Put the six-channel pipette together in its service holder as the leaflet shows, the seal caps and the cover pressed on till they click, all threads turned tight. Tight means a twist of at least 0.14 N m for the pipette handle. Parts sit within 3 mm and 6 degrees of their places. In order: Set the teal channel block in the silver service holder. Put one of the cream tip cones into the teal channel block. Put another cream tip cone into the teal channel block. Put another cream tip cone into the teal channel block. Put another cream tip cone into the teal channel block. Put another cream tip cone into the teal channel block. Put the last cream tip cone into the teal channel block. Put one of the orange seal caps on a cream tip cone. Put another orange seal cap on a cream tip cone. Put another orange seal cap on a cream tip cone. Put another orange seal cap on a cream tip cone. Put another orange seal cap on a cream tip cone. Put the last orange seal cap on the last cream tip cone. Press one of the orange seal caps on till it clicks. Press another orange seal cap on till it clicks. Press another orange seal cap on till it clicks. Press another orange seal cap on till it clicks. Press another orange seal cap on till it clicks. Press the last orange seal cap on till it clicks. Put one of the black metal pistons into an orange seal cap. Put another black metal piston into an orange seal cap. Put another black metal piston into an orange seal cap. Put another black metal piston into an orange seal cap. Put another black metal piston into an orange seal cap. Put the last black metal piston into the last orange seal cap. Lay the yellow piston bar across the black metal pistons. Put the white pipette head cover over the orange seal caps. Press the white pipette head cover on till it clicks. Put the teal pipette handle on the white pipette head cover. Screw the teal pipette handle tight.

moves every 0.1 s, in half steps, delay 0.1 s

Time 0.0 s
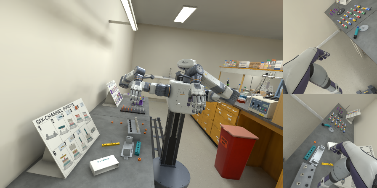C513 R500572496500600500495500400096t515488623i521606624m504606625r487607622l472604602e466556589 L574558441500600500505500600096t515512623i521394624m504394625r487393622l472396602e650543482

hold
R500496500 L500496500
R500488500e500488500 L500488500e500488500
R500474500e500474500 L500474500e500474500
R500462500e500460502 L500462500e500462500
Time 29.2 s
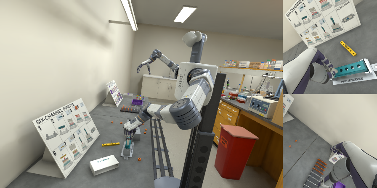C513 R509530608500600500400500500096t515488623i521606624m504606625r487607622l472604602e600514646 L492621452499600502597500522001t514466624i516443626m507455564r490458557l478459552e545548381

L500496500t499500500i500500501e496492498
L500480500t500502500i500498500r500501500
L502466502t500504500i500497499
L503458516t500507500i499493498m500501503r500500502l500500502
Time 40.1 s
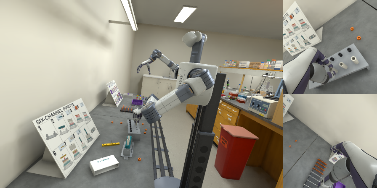C513 R509530608500600500400500500096t515488623i521606624m504606625r487607622l472604602e600514646 L503622522500600500597500522001t515466624i516443626m507456569r490460561l479460555e521573444

L500432500m500500497r500499498l500500498e478474506
L500420498e478470506
L497428484e483474491
L493446462m500500498r499499499l500499499e487478469
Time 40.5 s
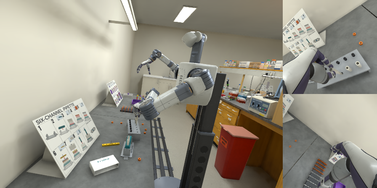C513 R509530608500600500400500500096t515488623i521606624m504606625r487607622l472604602e600514646 L503606521499600500597501522001t515466624i516443626m507456566r491459559l479460553e516567444

L489468433e497482436
L483482409e505482409
L482494397r500499499e515482392
L482498395e521478390
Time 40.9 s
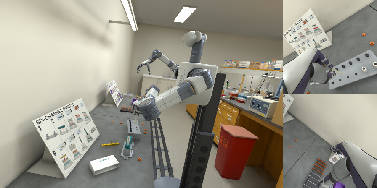C513 R509530608500600500400500500096t515488623i521606624m504606625r487607622l472604602e600514646 L500602507499600500597501523002t515466624i516443626m507456564r490459558l478459553e516565433

L482498395e529472389
L482498395e537470391
L480498395e546466392
L480498397e552462398
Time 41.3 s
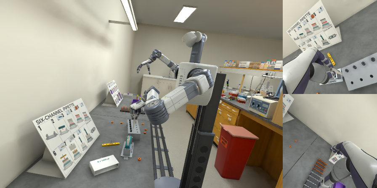C513 R509530608500600500400500500096t515488623i521606624m504606625r487607622l472604602e600514646 L497601486499600500597500522002t515466624i516443626m507456564r490458558l478459552e522560411

L482500397e558458403
L484504403
L488516421
L490526447
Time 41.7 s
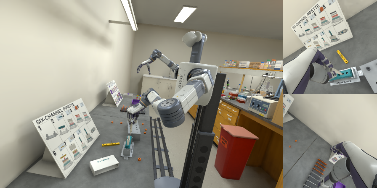C513 R509530608500600500400500500096t515488623i521606624m504606625r487607622l472604602e600514646 L493602465500600500597500523002t515466624i516443626m507456564r490458558l478459552e534552391

L494526472
L497520492
hold
hold
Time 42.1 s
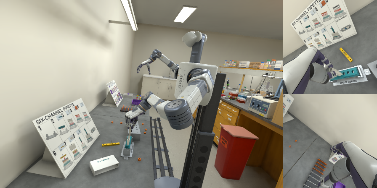C513 R509530608500600500400500500096t515488623i521606624m504606625r487607622l472604602e600514646 L492606460500600500597500522002t515466624i516443626m507456564r490458558l478459552e540550385

hold
L500508502500500502500
L500520506502500504500
L500540504
L500554502
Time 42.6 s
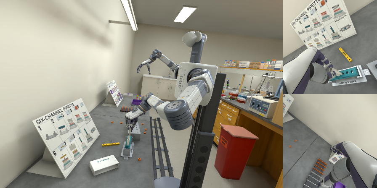C513 R509530608500600500400500500096t515488623i521606624m504606625r487607622l472604602e600514646 L492608461498600500597502522002t515466624i516443626m507456564r490458558l478459552e540552386

L498558500e503518508
L500554500
L500534500
hold
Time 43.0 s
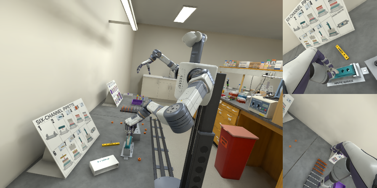C513 R509530608500600500400500500096t515488623i521606624m504606625r487607622l472604602e599514646 L492619461498600501597502523001t515466624i516443626m507456564r490458558l478459552e541556387

hold
Lt502495498i501505498
L500496498t500498499i500502499
L500478498t500501500i500499500
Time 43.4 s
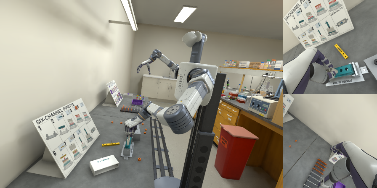C513 R509530608500600500400500500096t515488623i521606624m504606625r487607622l472604602e599514646 L492621461498600501597502522002t515467624i516443626m507456564r490458558l478459552e541556387

L498460504t500503500i500497500
L502454522t500505500i499495500
L508460546t500505500i499493500m500501504r500502503l500501502
L510474579t500501500i499495500m500500504r500503504l501502503e447522560
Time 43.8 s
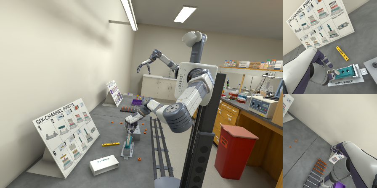C513 R509530608500600500400500500096t515488623i521606624m504606625r487607622l472604602e599514646 L493613464498600501597502522008t515470624i515439626m507456564r490458558l478459553e540555388

L514490603i500498500m500500503r500501506l501502503e437538589
L515500617498500498500m500500502l501502503e436546607
L518500619m499500502r500499503l500500502e445546615
L519500617m499500502r500500502l500500502e453538618
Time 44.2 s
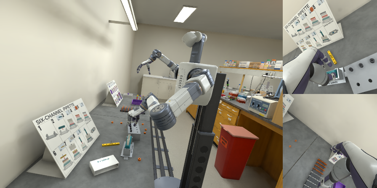C513 R509530608500600500400500500096t515488623i521606624m504606625r487607622l472604602e599514646 L495611484498600500597501523010t515471624i515435626m507456569r490460564l479462557e529562403

L519500617500500498500m500500502r500500502e463534619
L517500617m500500502l500500502e472528621
L518500619m500500502e480524622
L517500617m500500502e487518619
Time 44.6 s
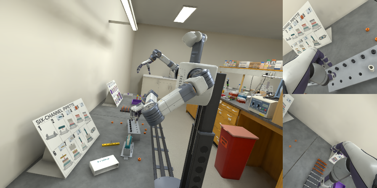C513 R509530608500600500400500500096t515488623i521606624m504606625r487607622l472604602e599514646 L499611508499600500597500523010t515471624i515435626m506456571r490460566l478462559e521569427

L517504613m500500502e495512615
L513516591m500500502
L511528565500500498500
L505530532
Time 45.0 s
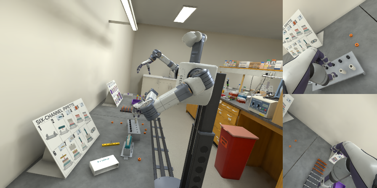C513 R509530608500600500400500500096t515488623i521606624m504606625r487607622l472604602e599514646 L502614530500600500597500523009t515471624i515435626m506457574r490460566l478461559e520572453

L501522510
L500512500
hold
hold
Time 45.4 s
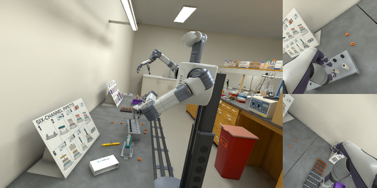C513 R509530608500600500400500500096t515488623i521606624m504606625r487607622l472604602e600514646 L502617531500600500597500523009t515471624i515435626m506457574r490460566l478461559e521573454

L500500500
hold
L498510498
L498524498502500502500
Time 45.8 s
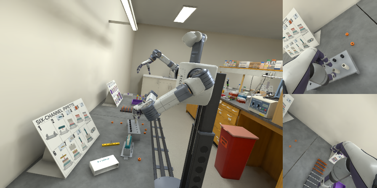C513 R509530608500600500400500500096t515488623i521606624m504606625r487607622l472604602e600514646 L502617531500600500597500523009t515471624i515435626m506457574r490460566l478461559e521574454

L498530500t500496500i500506500
L500520500
L500510500t501496500i501507499
Lt500496500i501507499
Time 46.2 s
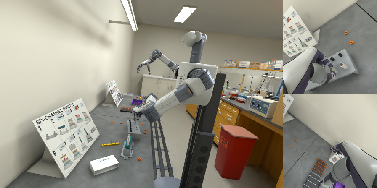C513 R509530608500600500400500500096t515488623i521606624m504606625r487607622l472604602e600514646 L502622531500600501597500523004t515467624i516441626m506457574r490460566l478461559e522575453

Lt500499500i500502500
Lt501495498i501505498m500500499r500500499l501499499
Lt501493497i501507497m500500497r500500497l501500497
Lt500492498i501508498l501500497
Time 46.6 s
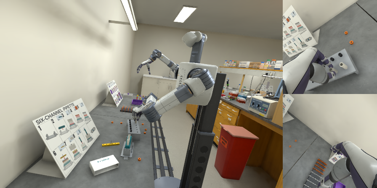C513 R509530608500600500400500500096t515488623i521606624m504606625r487607622l472604602e600514646 L502622531500600501597500523002t515466624i516443625m506456573r490460565l479461558e522575453

Lm500500497r500500497
L500496500t501493498m500500497r500500497l500500497
L500478500m500500497r500500497e490488503
L500456500e484482503
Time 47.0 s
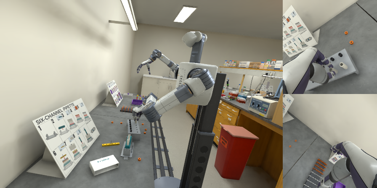C513 R509530608500600500400500500096t515488623i521606624m504606625r487607622l472604602e600514646 L502622531500600501597500523001t514466624i516443626m506456569r490460561l479461555e522575453

L500432500m500500497r500499497l500499498e480476506
L500420498e480474506
L499426482
L495444460m500499498r500499499l500499499
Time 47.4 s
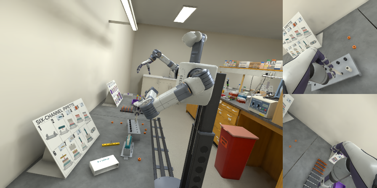C513 R509530608500600500400500500096t515488623i521606624m504606625r487607622l472604602e600514646 L502608531499600501597500523001t515466624i516444626m507456566r490459558l479460553e519571454

L488468427
L484484403e496488406
L483496389e503486387
L483498387
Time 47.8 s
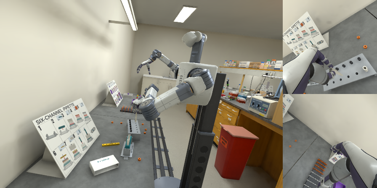C513 R509530608500600500400500500096t515488623i521606624m504606625r487607622l472604602e600514646 L500602515499600501597500523002t515466624i516443626m507455565r490458558l478459552e517568442

L483498389
L483498391
L483498389e537468385
L485500389e543460386
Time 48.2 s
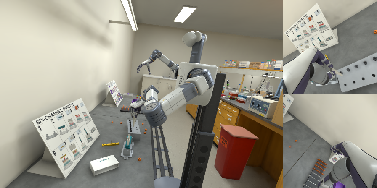C513 R509530608500600500400500500096t515488623i521606624m504606625r487607622l472604602e600514646 L496601490500600501597500523002t515466624i516443626m507455565r490458558l478459552e524563412

L483500389498500500500
L484502395
L487514415
L491526441
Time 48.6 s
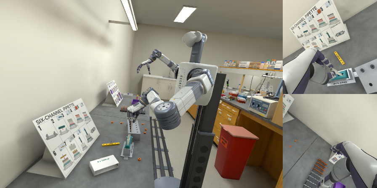C513 R509530608500600500400500500096t515488623i521606624m504606625r487607622l472604602e600514646 L493602469500600500597500523002t515466624i516443626m507455565r490458558l478459552e535556393

L496528470
L497520490
hold
Lt502493498r499499499
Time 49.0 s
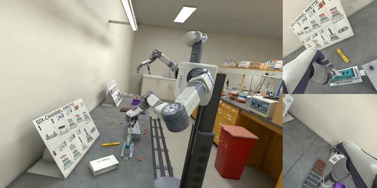C513 R509530608500600500400500500096t515488623i521606624m504606625r487607622l472604602e600514646 L493606465500600500597500523002t515466624i516443626m507455565r490458558l478459552e538556390

hold
hold
L500502504502500506500
L500506506503500512500
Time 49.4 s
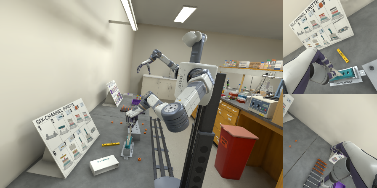C513 R509530608500600500400500500096t515488623i521606624m504606625r487607622l472604602e600514646 L492606465499600500597501523002t515466624i516443626m507455565r490458557l478459552e538556390

L502512504503500512500
L502518502e504504500
L500534502
L500550502
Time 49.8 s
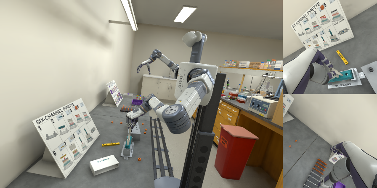C513 R509530608500600500400500500096t515488623i521606624m504606625r487607622l472604602e600514646 L492609466493600502597506523002t515466624i516443626m507455565r490458557l478459552e540557389

L500558500
L500554498
L500534500
L502514500
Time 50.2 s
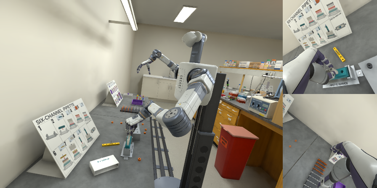C513 R509530608500600500400500500096t515488623i521606624m504606625r487607622l472604602e600514646 L492620466493600502597506523002t515466624i516443626m507455565r490458557l478459552e542561391

hold
L500502500
hold
Lt501497500i501504499
L500500500t500499500i500499500
L500488500t500502500i500498500
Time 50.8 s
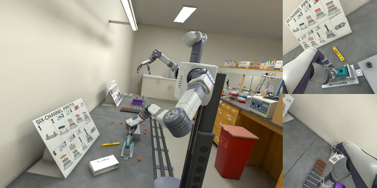C513 R509530608500600500400500500096t515488623i521606624m504606625r487607622l472604602e600514646 L493621466493600502597506523002t515466624i516443626m507455565r490458557l478459552e542562391

L500468500t500504500i499496500e492484495
L499456510500502500500t500505500i499496500
L502456526498504500500t500503500i499494500m500500502r500501501l500500501
L506468554498506498500t500499500m500502504r500502503l500500503
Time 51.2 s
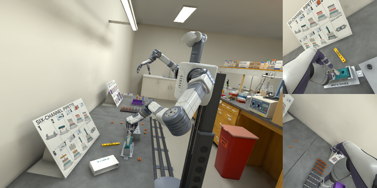C513 R509530608500600500400500500096t515488623i521606624m504606625r487607622l472604602e600514646 L493616467493600502597506522008t515470624i515440626m507455565r490458557l478459552e540560390

L509482584500510498500i500498499m500501503r501503504l500501503
L512496601500512498500t500499500m500500502r500501506l501502504e448532580
L513500609500512498500m500500502e447530591
L513500609498512496500r500499503l501501503e452526596
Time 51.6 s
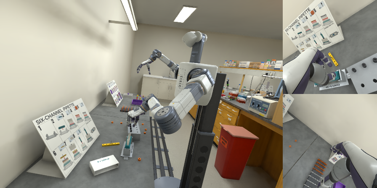C513 R509530608500600500400500500096t515488623i521606624m504606625r487607622l472604602e599514646 L494611481494600502599505516008t515470624i515436625m507456568r490460562l478460555e532564401

L513500609500512496500m500500502r500500502e460524598
L515500607500514496500m500500502r500500502l500500502
L513500607500514498500m500500502
L513500607500512498500m499500502
